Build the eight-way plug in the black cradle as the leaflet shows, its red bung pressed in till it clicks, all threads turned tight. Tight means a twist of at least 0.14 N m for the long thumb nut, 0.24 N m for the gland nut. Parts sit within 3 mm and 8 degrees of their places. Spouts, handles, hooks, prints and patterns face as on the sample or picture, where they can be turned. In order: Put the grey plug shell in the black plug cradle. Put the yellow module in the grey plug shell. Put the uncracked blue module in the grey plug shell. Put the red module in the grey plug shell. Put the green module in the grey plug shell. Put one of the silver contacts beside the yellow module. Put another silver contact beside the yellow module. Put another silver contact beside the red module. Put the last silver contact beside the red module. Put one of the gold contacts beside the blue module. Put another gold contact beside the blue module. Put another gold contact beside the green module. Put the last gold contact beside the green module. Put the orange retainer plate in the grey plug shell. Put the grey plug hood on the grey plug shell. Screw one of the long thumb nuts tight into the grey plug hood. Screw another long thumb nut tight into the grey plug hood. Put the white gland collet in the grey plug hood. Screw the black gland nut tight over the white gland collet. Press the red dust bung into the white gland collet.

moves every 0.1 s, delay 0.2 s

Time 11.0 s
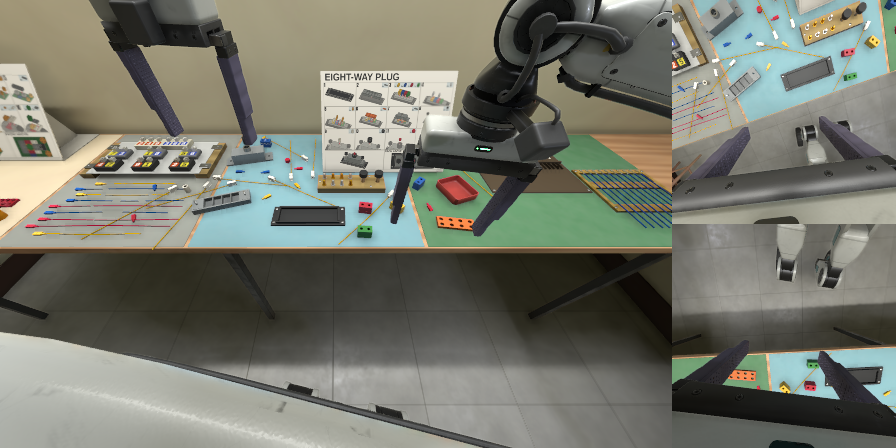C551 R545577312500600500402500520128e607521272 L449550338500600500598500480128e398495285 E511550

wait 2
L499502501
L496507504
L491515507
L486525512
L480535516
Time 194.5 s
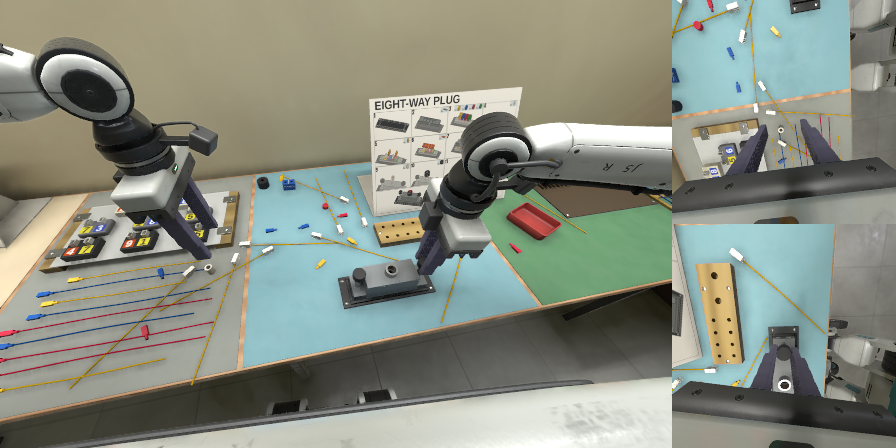C550 R547604308500600500499500400025e618531284 L441588311500600500518500402061e384511263 E494550

R500500500500499500512
R500500499500498500500
R500499499500492500500
R500499499500482500500
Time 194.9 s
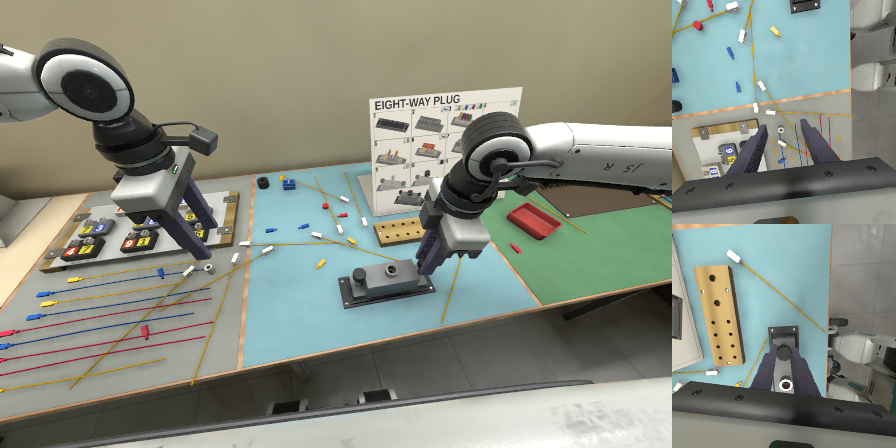C551 R547604308500600500498500400025e618531284 L441588311500600500518500402061e384511263 E494550

R500500500500467500500
R500500501500455500500
R500500501500450500500
R500500500500448500500e500497500
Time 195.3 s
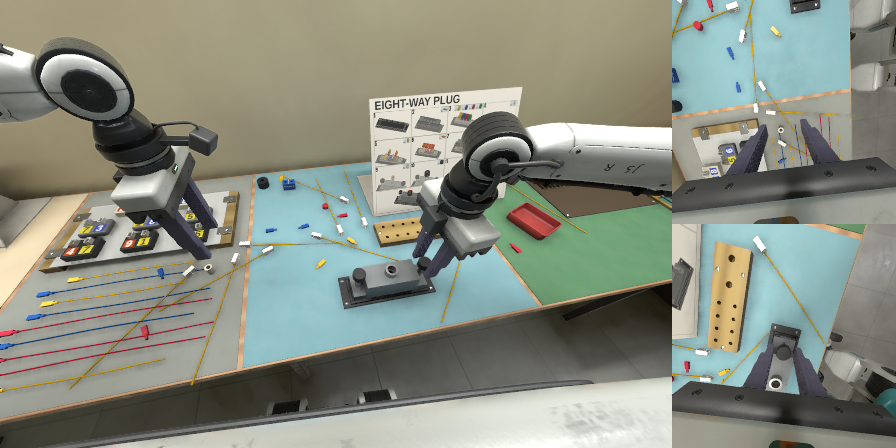C550 R547604308500600500535500406037e618532284 L441588311500600500518500402061e384511263 E494550

R500500500500448500500
R500500500500448500500
R500500500500448500500
R500500500500449500500
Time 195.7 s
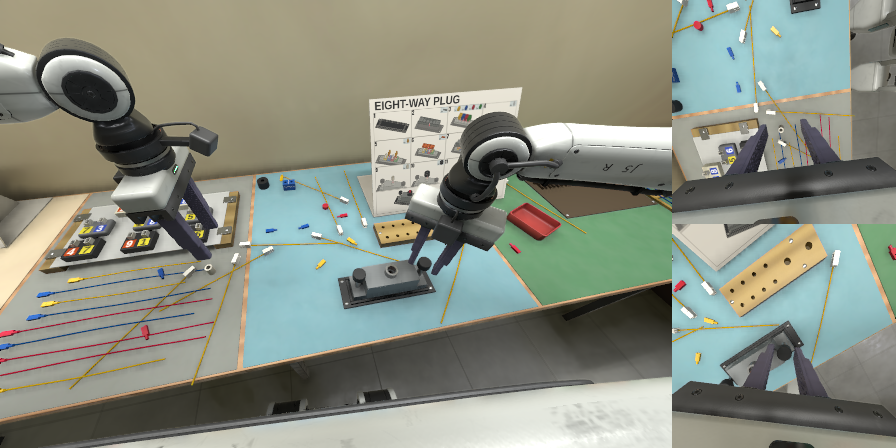C550 R547604308500600500590500457037e618531284 L441589311500600500518500402061e384511263 E494550

R500500500500449500500e500498500
R500500500500448500500
R500500500500448500500
R500500500500448500500
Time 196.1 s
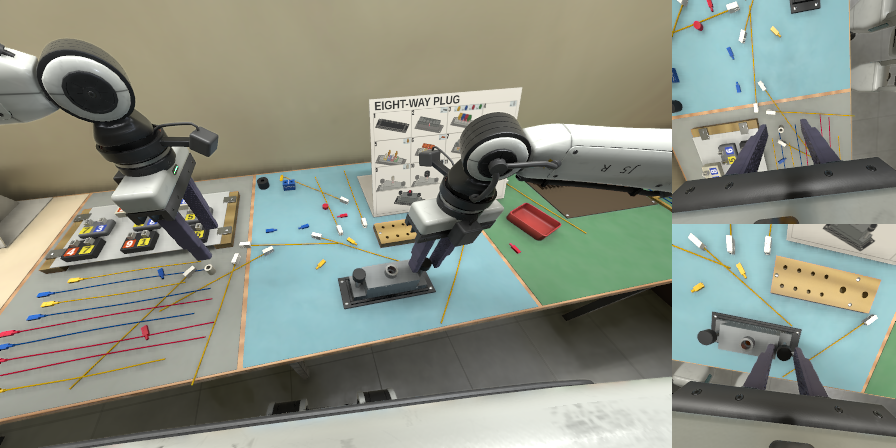C551 R547604308500600500594500533037e618532284 L441589311500600500518500402061e384512263 E494550

R500500500500448501500
R500500500500448500500e501497499
R500500500500448500500
R500500500500448500500
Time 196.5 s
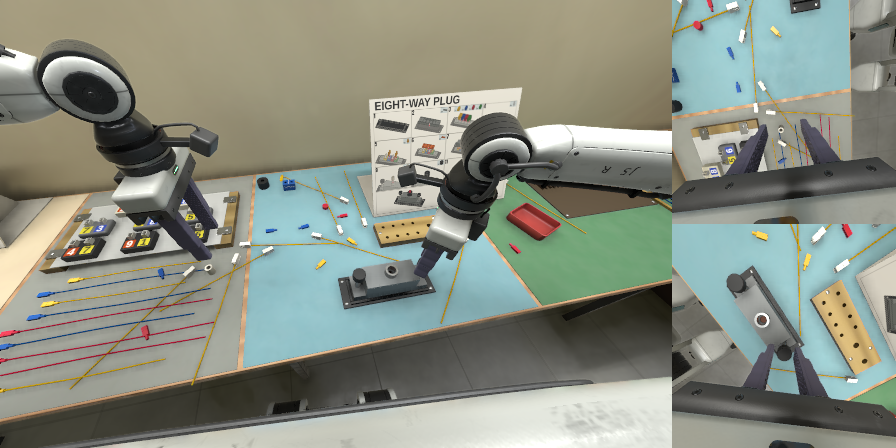C550 R547604308500600500543500590037e618533284 L441589311500600500518500402061e384511263 E494550

R500500500500449500500
R500500500500449500500
R500500500500448500500e498500501
R500500500500448500500
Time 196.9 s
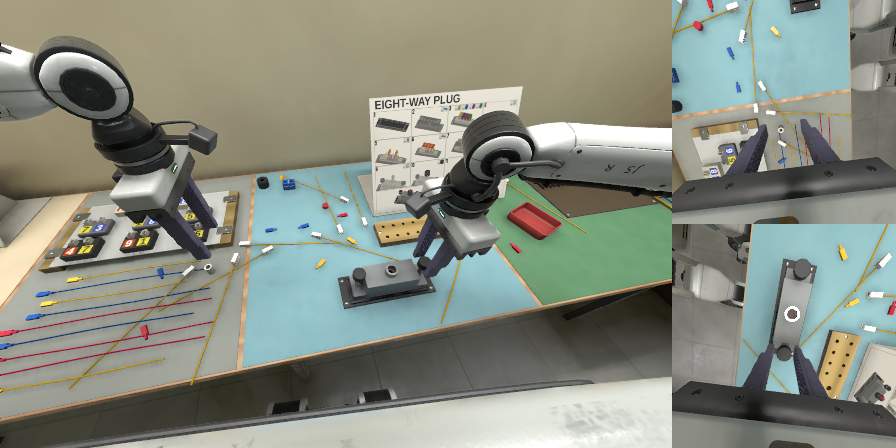C550 R547604308500600500468500595037e618532284 L441588311500600500518500402061e384511263 E494550

R500500500500448500500
R500500500500448500500e498500501
R500500500500448500500
R500500500500448500500
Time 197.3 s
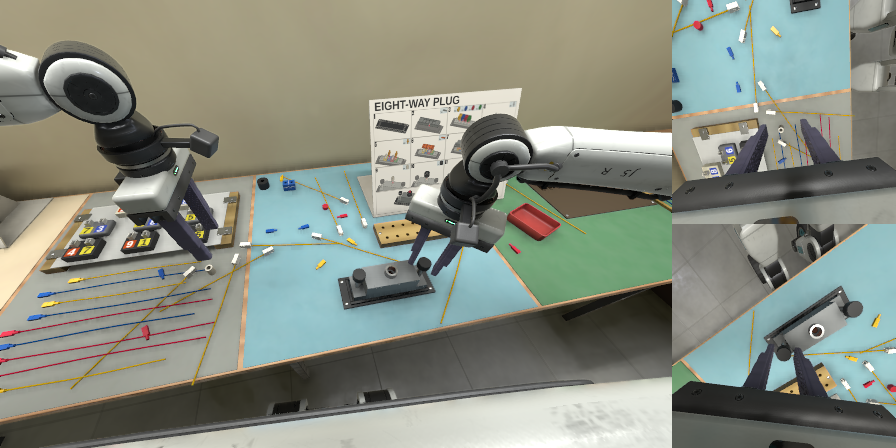C551 R547604308500600500410500544037e618533284 L441589311500600500518500402061e384512263 E494550

R500501500500449499500e499498501
R500500500500449499500
R500499500500448500500
R500499500500450500500
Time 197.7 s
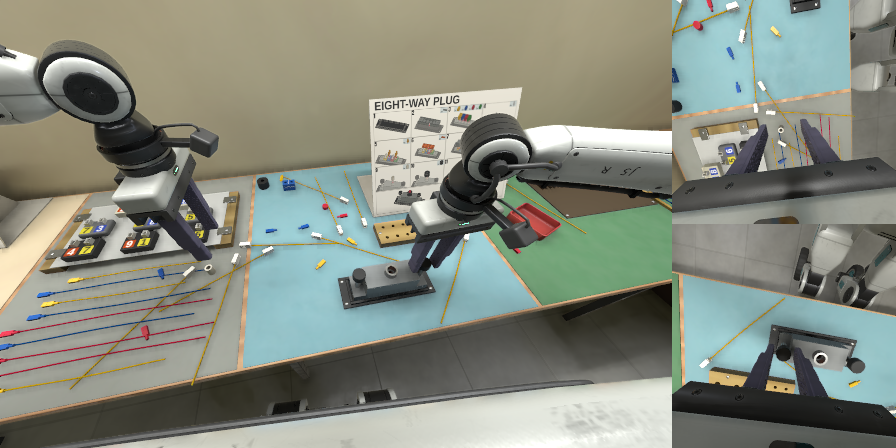C550 R547604308500600500405500469037e618532284 L441588311500600500518500402061e384511263 E494550

R500501500500462500500
R500501500500475500500
R500500500500488500500
hold
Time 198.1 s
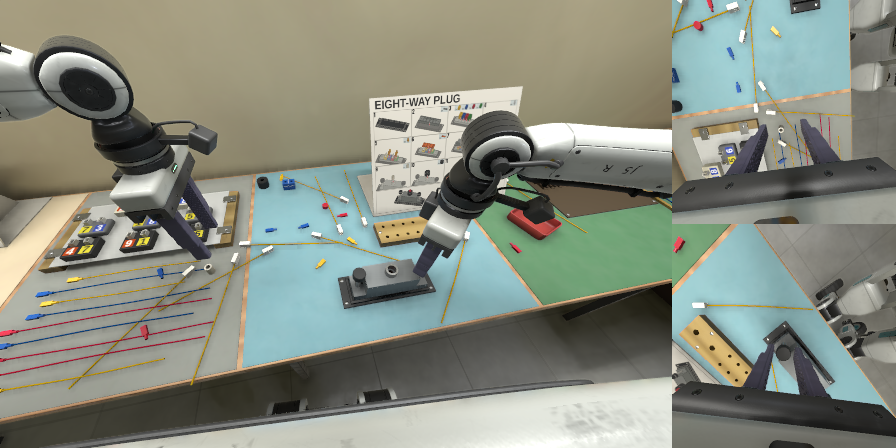C551 R547604308500600500443500418037e618533284 L441588311500600500518500402061e384511263 E494550

hold
R500500500500501500463
R500500500500502500500
R500501500500509500500e500496500
R500501500500518500500
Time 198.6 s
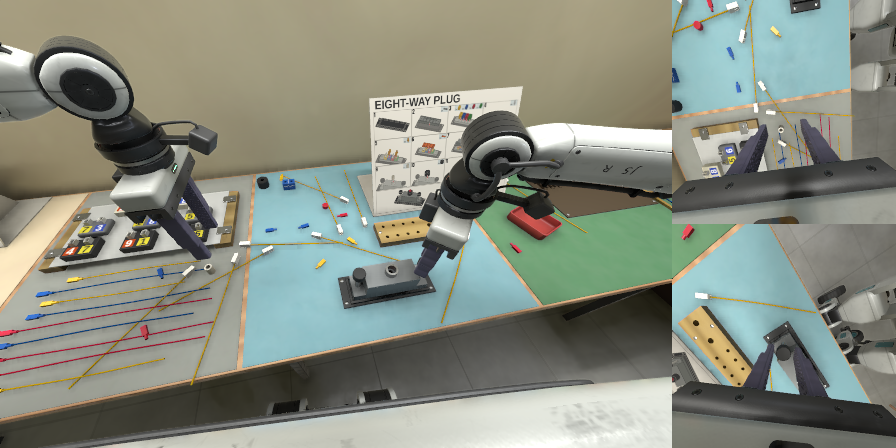C551 R547604308500600500448500414037e618533284 L441588311500600500518500402061e384511263 E494550

R500501501500532500500
R500501500500545500500
R500501500500551500500
R500501500500552500500
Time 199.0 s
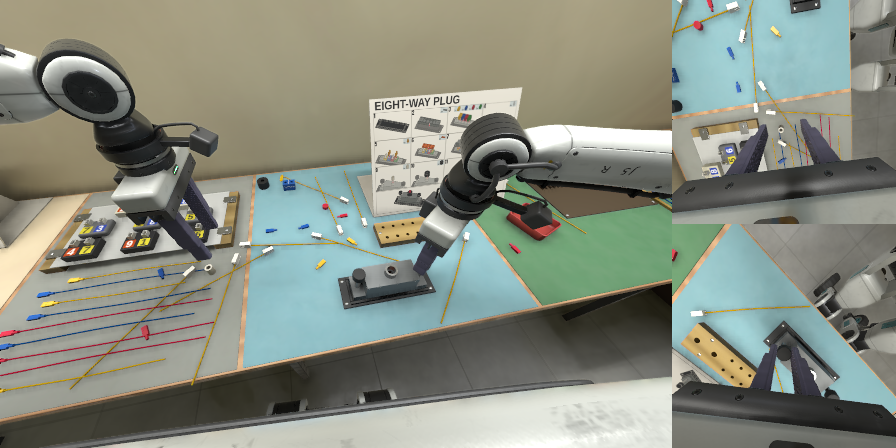C550 R547604308500600500427500432025e618533284 L441589311500600500518500402061e384512263 E494550

R500501500500552500500e500499500
R500501500500552500500
R500501499500552500500
R500501500500552500500e500499500
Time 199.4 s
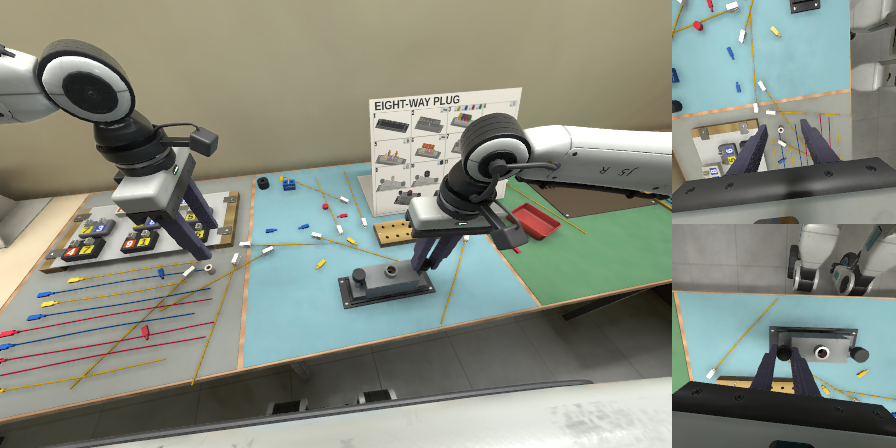C551 R547605308500600500400500503025e618533284 L441589311500600500518500402061e384512263 E494550

R500501500500552500500
R500501500500552500500
R500501500500552500500
R500501500500552500500e499497500
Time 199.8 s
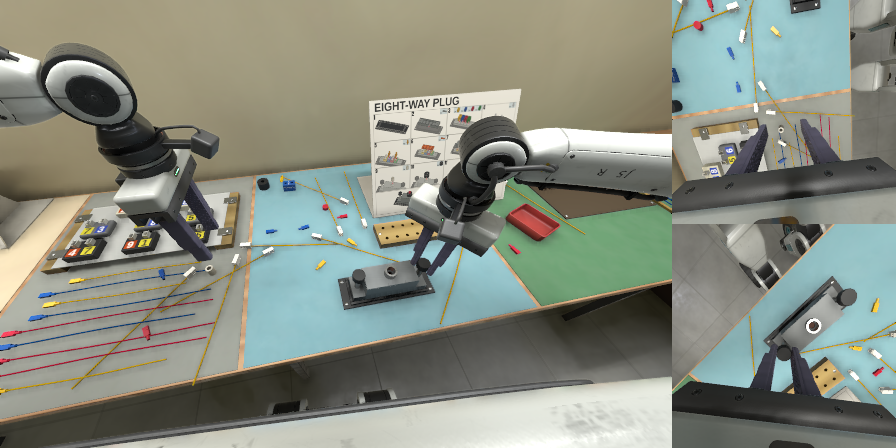C550 R547605308500600500431500573025e618534284 L441589311500600500518500402061e384512263 E494550

R500501500500551500500
R500501500500551500500
R500501500500552500500
R500501500500552500500
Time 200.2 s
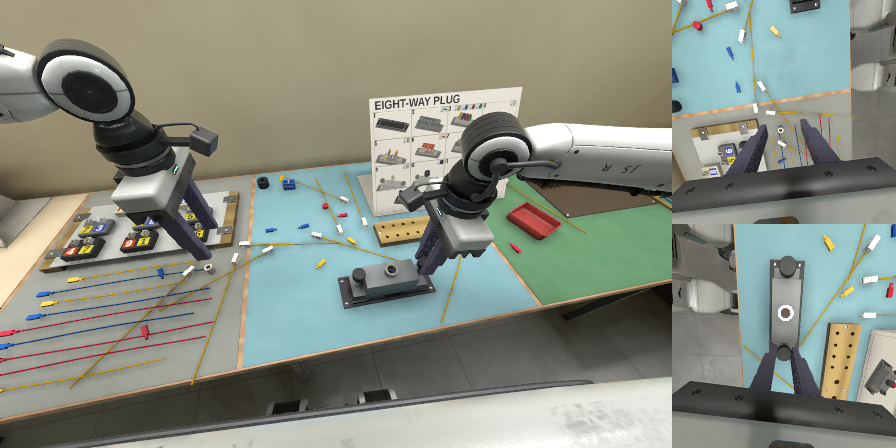C550 R547604308500600500502500600025e618532284 L441588311500600500518500402061e384511263 E494550

R500501500500552500500e500498500
R500501500500552500500
R500501500500552500500
R500501500500552500500
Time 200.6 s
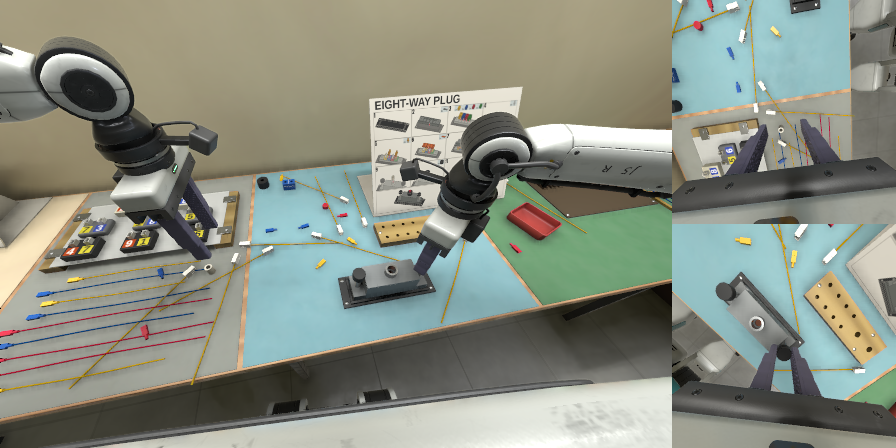C551 R547604308500600500572500570025e618532284 L441588311500600500518500402061e384511263 E494550

R500501500500552500500
R500501500500552500500e500498500
R500501500500552500500
R500501500500552500500
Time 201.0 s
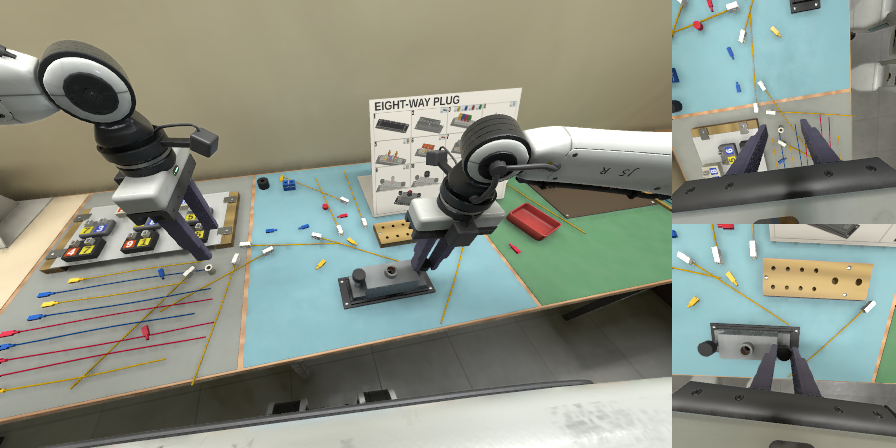C550 R547605308500600500600500499025e618533284 L441589311500600500518500402061e384512263 E494550

R500501500500552500500
R500501500500552500500e500498500
R500501500500552500500
R500501500500550500500
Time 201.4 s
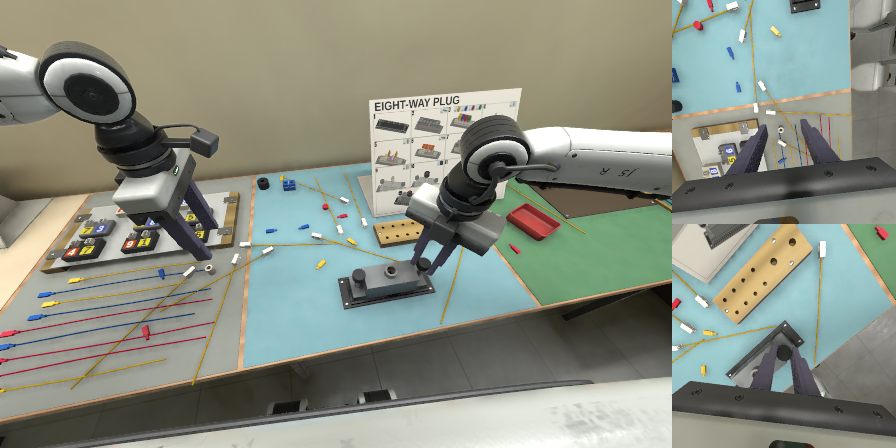C550 R547605308500600500570500429025e618533284 L441589311500600500518500402061e384512263 E494550

R500501500500538500500
R500501500500524500500
R500501500500512500500
hold
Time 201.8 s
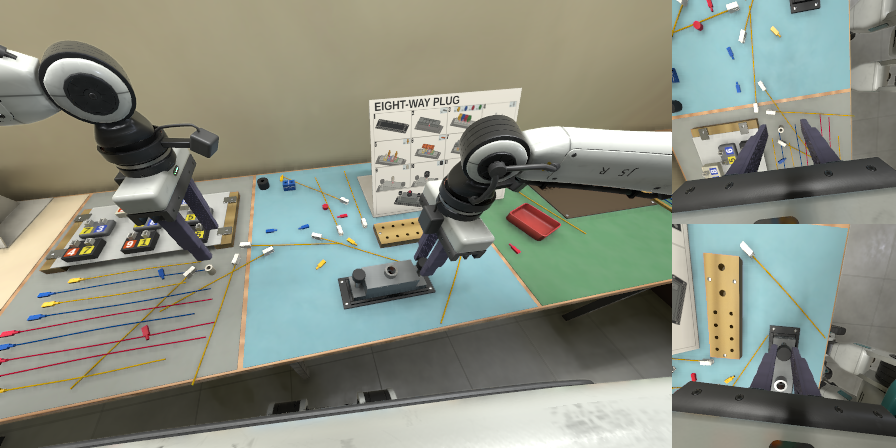C550 R547605308500600500508500400025e618533284 L441589311500600500518500402061e384512263 E494550

hold
R500500500500500500511
R500499500500499500500
R500499500500491500500
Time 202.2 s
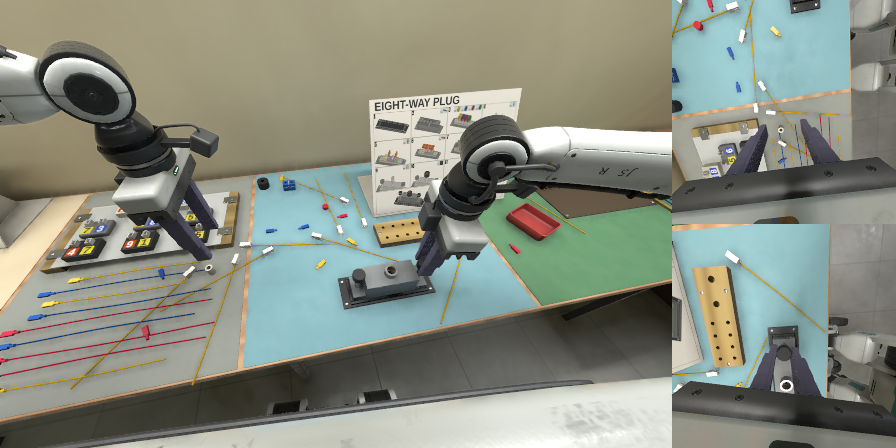C550 R547605308500600500497500400025e618533284 L441589311500600500518500402061e384512263 E494550

R500499500500482500500
R501500500500468500500e499498500
R501500500500455500500
R500500500500449500500
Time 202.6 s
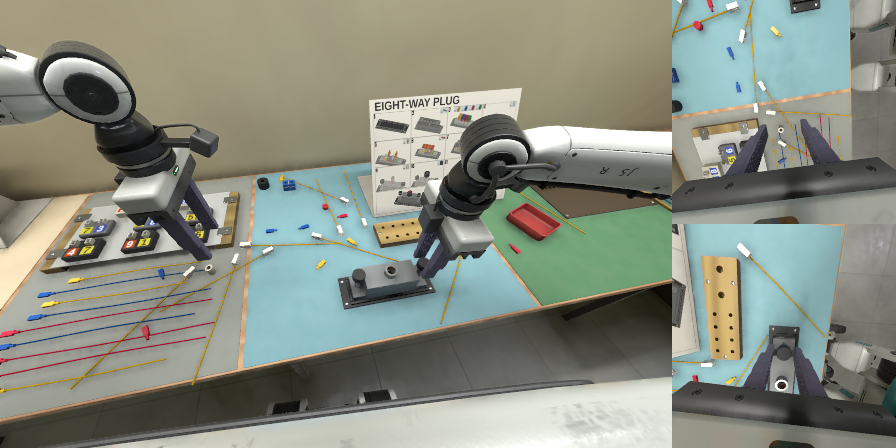C550 R547605308500600500516500401036e618533284 L441589311500600500518500402061e384512263 E494550

R500500500500448500500
R500500500500448500500e500499500
R500500500500448500500
R499500500500448500500
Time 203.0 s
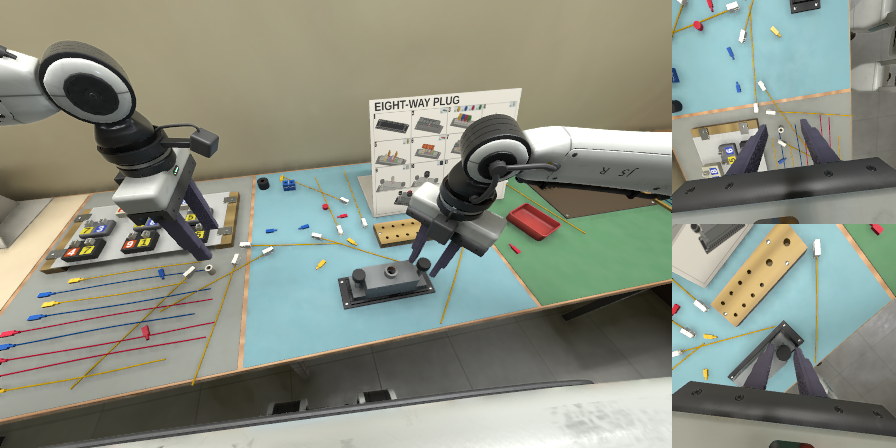C551 R547605308500600500580500439036e618533284 L441589311500600500518500402061e384512263 E494550

R500501500500449500500
R500500500500449500500e501497499
R500500500500448500500
R500499500500448500500
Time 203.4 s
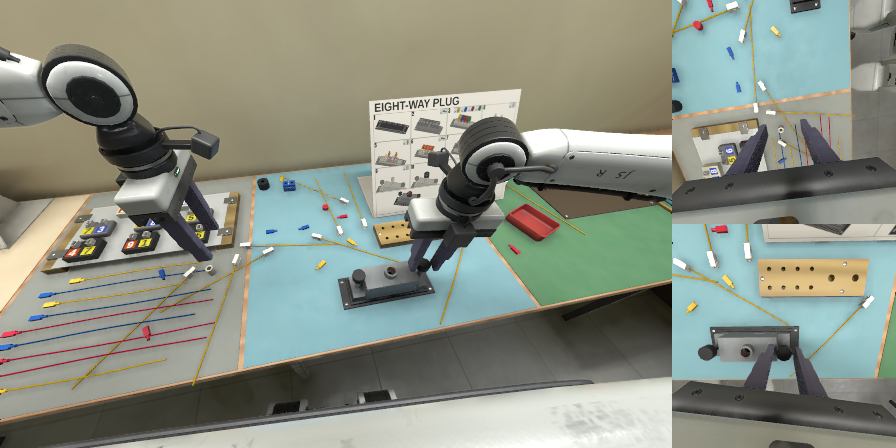C551 R547605308500600500599500513036e618534284 L441589311500600500518500402061e384512263 E494550

R500500500500448500500
R500501500500448500500
R500500500500448500500e500500500
R500500500500448500500
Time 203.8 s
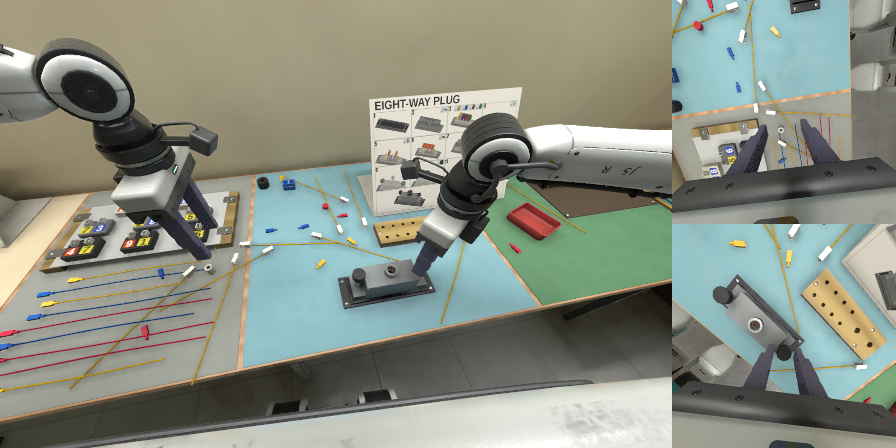C550 R547604308500600500561500579036e618533284 L441588311500600500518500402061e384511263 E494550

R500500500500449500500
R500501500499449500500e500499500
R500500500499448500500
R500499500500448500500
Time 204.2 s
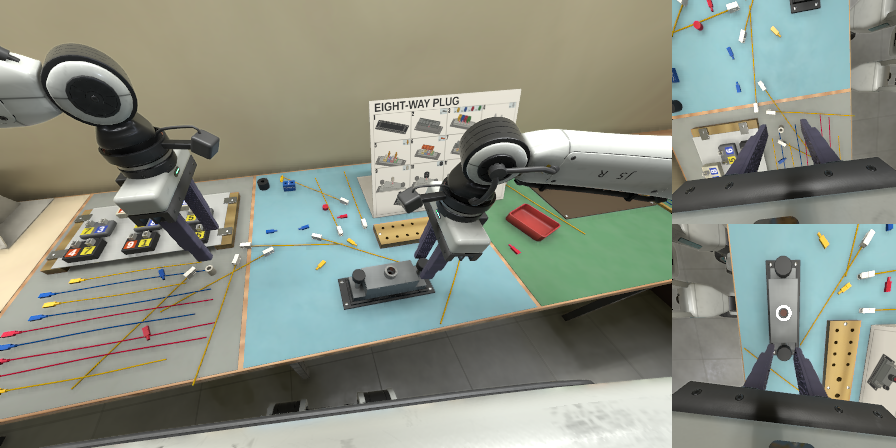C550 R547605308500600500488500599036e618534284 L441589311500600500518500402061e384512263 E494550

R500499500500448500500
R500500500500448500500e500498500
R500500500500448500500
R500500500500448500500
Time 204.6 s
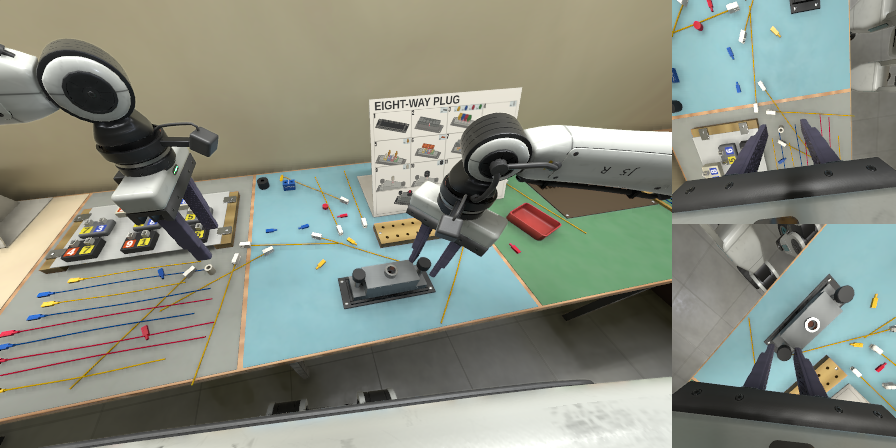C550 R547604308500600500421500562036e618533284 L441589311500600500518500402061e384512263 E494550

R500501500500448500500
R500500500500449500500
R500500500500449500500e500498500
R500500500500448500500
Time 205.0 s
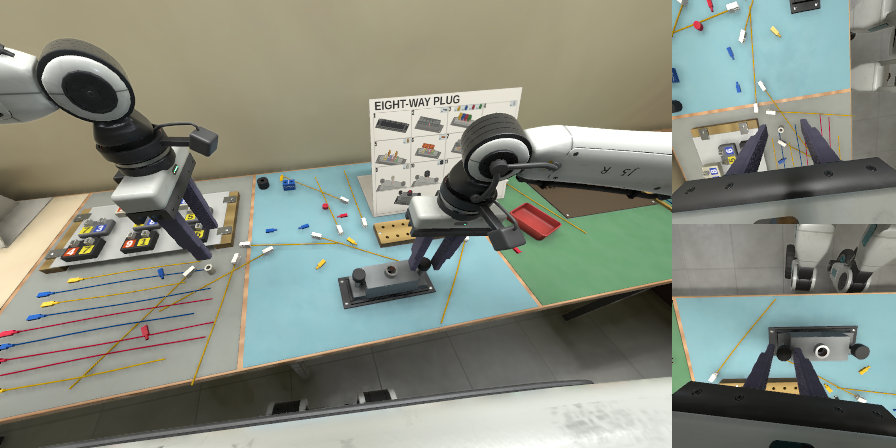C551 R547604308500600500401500488036e618533284 L441589311500600500518500402061e384512263 E494550

R500500500500450500500
R500500500500462500500
R500500500500476500500
R500500500500488500500
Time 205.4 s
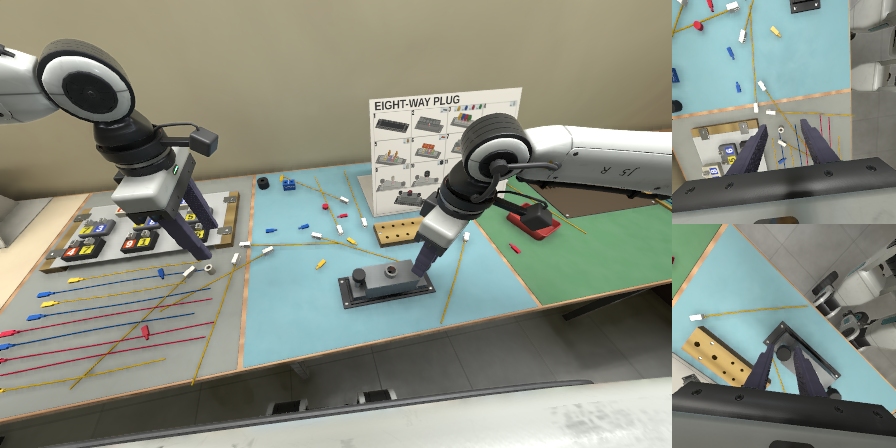C551 R547604308500600500435500424036e618533284 L441589311500600500518500402061e384512263 E494550

hold
hold
R500500500500501500464
R500500500500502500500
R500501500500509500500
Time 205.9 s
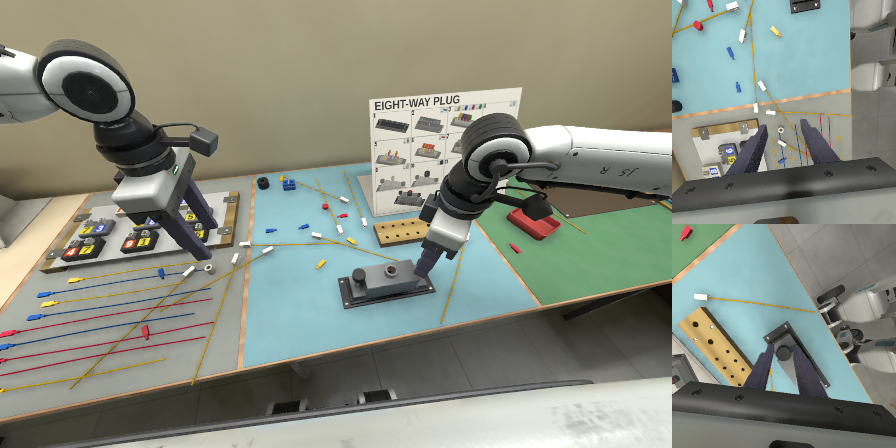C551 R547604308500600500447500415036e618534284 L441589311500600500518500402061e384512263 E494550

R500501500500518500500e500498500
R500501500500532500500
R500502500500545500500
R500502500500551500500
